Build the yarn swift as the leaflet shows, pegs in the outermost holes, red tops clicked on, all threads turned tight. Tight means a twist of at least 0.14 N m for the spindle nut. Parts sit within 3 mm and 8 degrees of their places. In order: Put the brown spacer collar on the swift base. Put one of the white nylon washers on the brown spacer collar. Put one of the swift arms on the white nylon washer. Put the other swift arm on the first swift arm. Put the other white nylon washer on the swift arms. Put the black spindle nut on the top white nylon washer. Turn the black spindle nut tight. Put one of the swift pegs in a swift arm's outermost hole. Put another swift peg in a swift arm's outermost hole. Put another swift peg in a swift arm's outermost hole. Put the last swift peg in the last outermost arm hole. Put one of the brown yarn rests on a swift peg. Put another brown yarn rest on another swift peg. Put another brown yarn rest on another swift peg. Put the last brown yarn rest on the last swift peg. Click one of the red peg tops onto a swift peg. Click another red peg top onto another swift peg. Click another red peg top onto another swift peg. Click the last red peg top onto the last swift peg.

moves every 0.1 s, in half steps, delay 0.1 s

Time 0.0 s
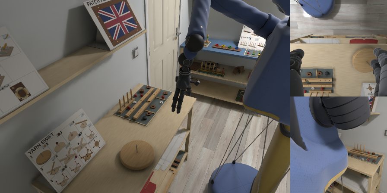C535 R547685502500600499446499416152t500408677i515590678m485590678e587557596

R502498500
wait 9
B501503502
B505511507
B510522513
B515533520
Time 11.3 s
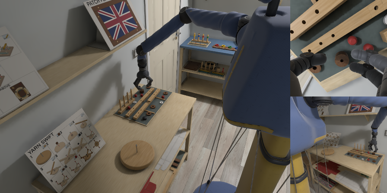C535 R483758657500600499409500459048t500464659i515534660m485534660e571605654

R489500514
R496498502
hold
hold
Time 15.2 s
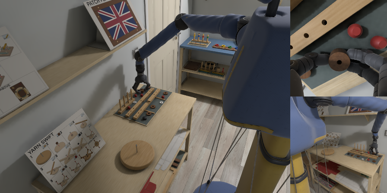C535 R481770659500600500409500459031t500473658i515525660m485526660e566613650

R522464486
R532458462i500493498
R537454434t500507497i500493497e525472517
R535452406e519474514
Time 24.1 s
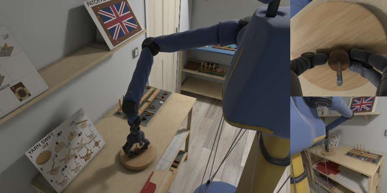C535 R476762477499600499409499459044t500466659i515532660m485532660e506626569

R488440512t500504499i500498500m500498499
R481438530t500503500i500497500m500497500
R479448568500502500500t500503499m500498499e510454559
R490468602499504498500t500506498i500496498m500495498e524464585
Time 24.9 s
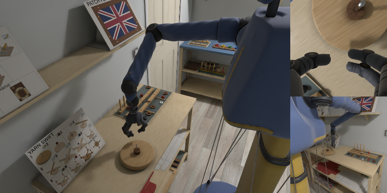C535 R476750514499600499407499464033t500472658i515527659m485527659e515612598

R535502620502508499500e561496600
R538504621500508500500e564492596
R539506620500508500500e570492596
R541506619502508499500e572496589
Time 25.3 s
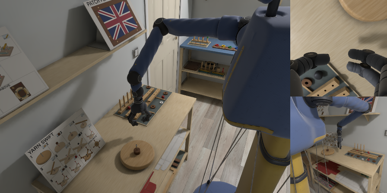C535 R482751537499600499405499469035t500471658i515528660m485528660e529610619

R544508616502508499500e574496584
R547510617502508499500e576494580
R549508616500508500500e582494578
R550508615499506498500e585494574
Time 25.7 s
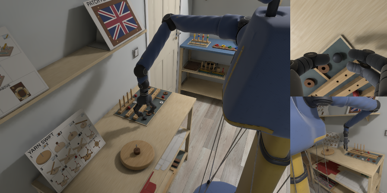C535 R493753565499600499403499475035t500471658i515528660m485528660e546608636

R552510613500506500500e590498572
R554512614502508499500e590500566
R560514611502508499500e593498562
R561514609500506500500e592496556
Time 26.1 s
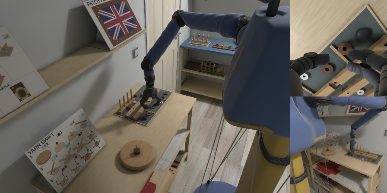C535 R505757589500600499402500480035t500471658i515528660m485528660e565607650

R564514605500506500500e595498552
R567514604502506499500e595500548
R563514588502504499500e589510540
R554512568500504500500e587520534
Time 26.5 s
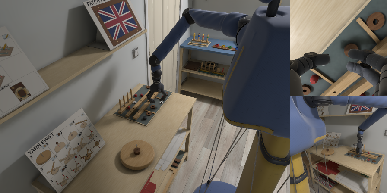C535 R516760607500600500401500483035t500471658i515528660m485528660e585607660

R542508545e567522523
R528504529
R512500512
hold
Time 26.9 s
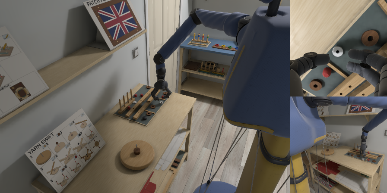C535 R523761615500600499401500484035t500471658i515528660m485528660e595609663

hold
hold
R504516498
R505536498
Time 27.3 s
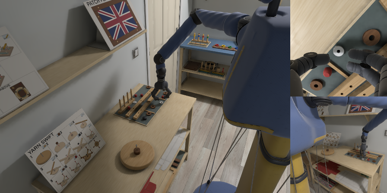C535 R523764615500600499401500484035t500471658i515528660m485528660e595610663

R505544498
R501536497
R501526497
R499518498e489510494
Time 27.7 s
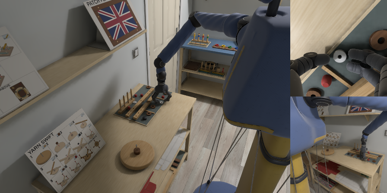C535 R523771615500600499401500484035t500471658i515528660m485528660e592615662

R501510497
Rt500505500i500496500m500496500
R504502498i500496501m500496501
hold
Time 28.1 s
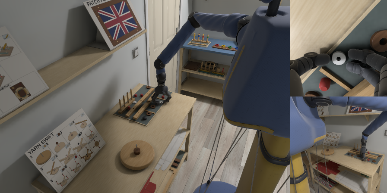C535 R523772615500600500401500484028t500475658i515525659m485525659e591615661

Rt500503501i500496501m500496501
Ri500496501m500496501
Rt500502500i500496500m500496500
Rt500503500i500495500m500495500
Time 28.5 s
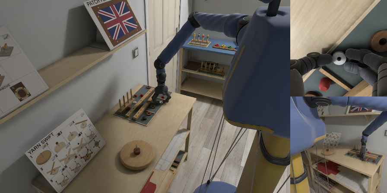C535 R523772615500600499401500484023t500476659i515522660m485521660e592615661

Rt500503500i500495500m500495500
Rt500503500
Rt500499500i500501500m500501500
Rt500501498i500500499m500500499
Rt500502498i500499499m500499499
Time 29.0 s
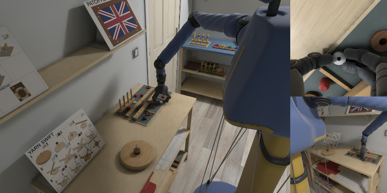C535 R523772615500600499401500484019t500477658i515519660m485519659e592615661

R504502498
Rt500503500i500498500m500498500
hold
hold
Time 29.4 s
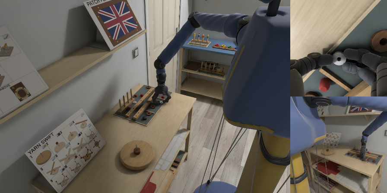C535 R523772615500600499401499484019t500478658i515519659m485519659e592615661

R504494498i500497500m500497500
R503486497
R499474487
R494466472
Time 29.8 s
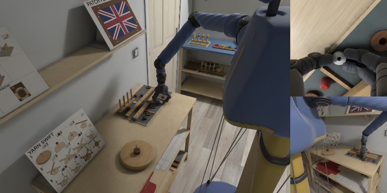C535 R523770614500600499401500484018t500478658i515519660m485519660e592614662

R483464446
R475466422502498499500e448496481
R467466399502496499500e429496472
R461464386e419500463
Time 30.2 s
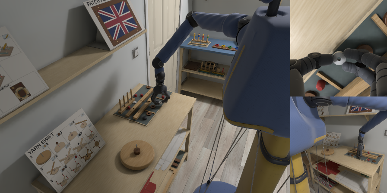C535 R518763600499600500401499483018t500478658i515519660m485519660e583613658

R460462378500496500500e413504455
R460464378500494500500e411502452
R460466378500494500500e409502446
R462466377499494498500e408504440
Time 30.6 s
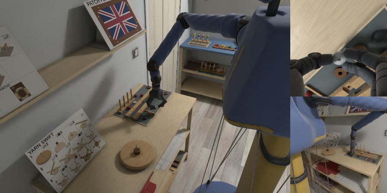C535 R508756572499600500402499479018t500478658i515519660m485518660e564613649

R461466375499492498500e408504433
R460468378500492500500e410502430
R460470378500494500500e413504425
R460470378500494500500e415502421
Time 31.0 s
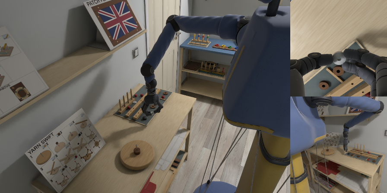C535 R500750549500600500403500475018t500478658i515519660m485518660e544613634

R461470380500494500500e417498416
R462472377500494500500e422502412
R459470376500494500500e425500408
R459472376501494502500t500503499i500496498m500496498e429502402
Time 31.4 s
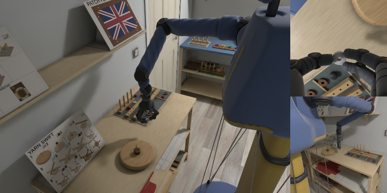C535 R490744521500600500405500470018t500478658i515519660m485518660e527612615

R461474375501494502500e433498401
R459474376500494500500e438498398
R459476376500494500500e443502394
R461478380e450502395
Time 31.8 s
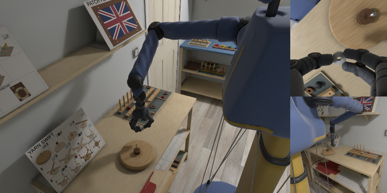C535 R481739496500600500406500466018t500478658i515519660m485518660e513612593

R466484393499496503500e460502408
R474492415e471506423
R482498440e482506449
R489504461
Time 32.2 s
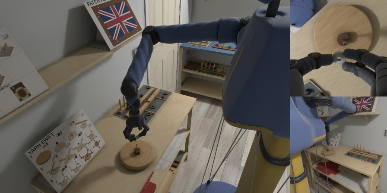C535 R476738480500600500406500465018t500478658i515519660m485518660e506612576

R496504482
R499500494
R501498497
hold
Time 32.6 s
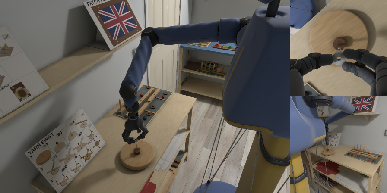C535 R475739479500600500406500465018t500478658i515519660m485518660e505613574

R501500497
R501514493499498503500
R504528489498498505500
R506532489498500505500
R507528490
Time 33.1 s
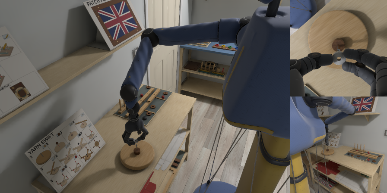C535 R476743477498600499407497464018t500478658i515518660m485518660e506617574

R504518494
R501510497
hold
hold
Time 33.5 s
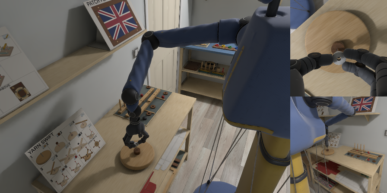C535 R476747477497600499407496465018t500478658i515518660m485518660e506619574

hold
R502502499
R502506499
R500508500
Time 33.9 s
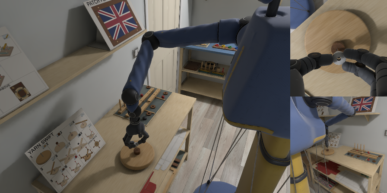C535 R476747477497600498407496465018t500478658i515518660m485518660e506619574

R500508500
R500510500
R501514497
R501524497
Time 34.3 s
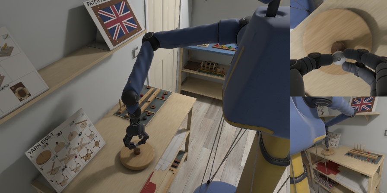C535 R476750477497600498407496464018t500478658i515518660m485518660e506621574

R502532499e500518491
R502536499
R502534499
R502526499
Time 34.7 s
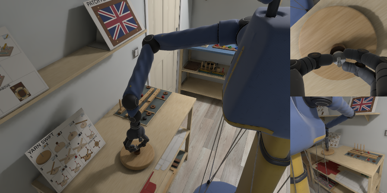C535 R476758477497600499407497465018t500478658i515518660m485518660e507625572

R502514499
hold
hold
Rt500502500i500498499m500498499
Rt500500501i500499500m500499500
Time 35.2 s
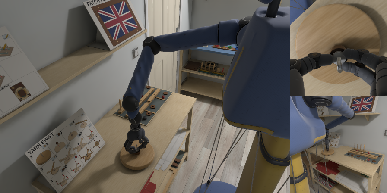C535 R476759477497600498407496465019t500477658i515519660m485519660e507627572

Rt500498500i500502500m500502500
Rt500497500i500503500m500503500
Rt500495500i500505500m500505500
Rt500494501i500506500m500506500
Ri500506501m500506501
Rt500495502i500506501m500505501
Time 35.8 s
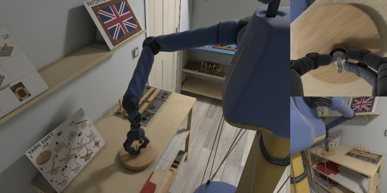C535 R476759478497600498407496465028t500474657i515524659m485524659e507627572

Rm500504501
Rt500496502m500501500
Rt500498502
Rt500502500m500499500
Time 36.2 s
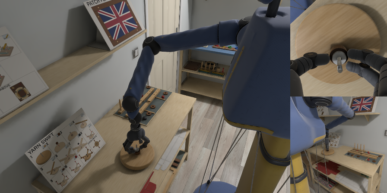C535 R476759478497600498407496465033t500471659i515527659m485526660e507627572

hold
Rt500503499
Ri500501502
hold
R501488497
R501470497i500501502
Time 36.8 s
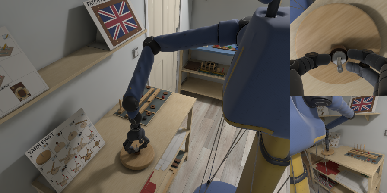C535 R476759478497600498407496465031t500473659i515527661m485526660e507626572

R500460515502496499500t500497500i500503500m500503500
R498466551502486499500i500501499e507466541
R497478589502474499500e517460569
R495484613502460499500m500501500e525454587
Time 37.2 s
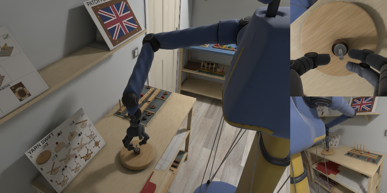C535 R475752488497600499411497455036t500470659i515529660m485528660e509619581

R496488622501448497500e530454589
R496492626502440499500e534452588
R499494623502434499500
R502496624502428499500
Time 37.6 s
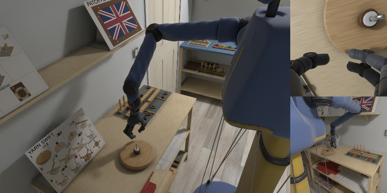C535 R475751514497600499437497423036t500470659i515528660m485529660e516609599

R502496624501424497500e541456574
R504498625501420497500e540454566
R505498627502418499500e536450558
R510502622502418499500
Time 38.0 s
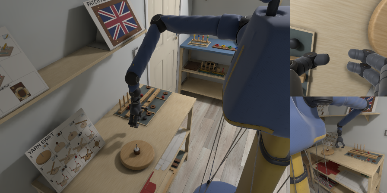C535 R475751541498600499489499401036t500470659i515528660m485529660e524599613

R510500622502420499500
R511498626502420499500e539458550
R518504625502422499500e540460546
R521506622502426499500e537468540
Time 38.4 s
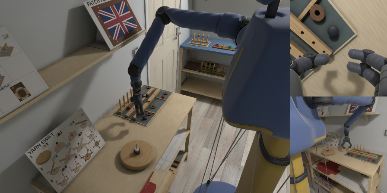C535 R478752564499600499539500408036t500470659i515528660m485529660e533590624

R529510621502432499500e556500558
R529506621500438500500
R535512611500448500500e592556586
R536510591502458499500
